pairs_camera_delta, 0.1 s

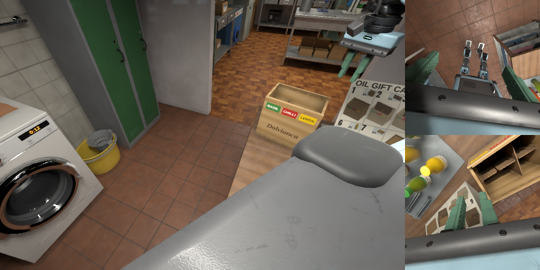R 440 -180 530, 1 71 70, -56 -58 59, 25. L -314 -85 166, 0 72 70, 84 -38 39, 110. Base. Head -33 44. Camera 1438, 0 -72 -70

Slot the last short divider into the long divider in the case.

R: position x=+37 y=+29 z=-27 rotation rx=-0.5 ry=+5.6 rz=+5.4 grip=+5 | L: position x=+1 y=+0 z=+0 rotation rx=+0.0 ry=+0.0 rz=+0.1 | base forward=+0 left=+0 turn_left=+0.0 | head pan=+0.2 tilt=-0.1
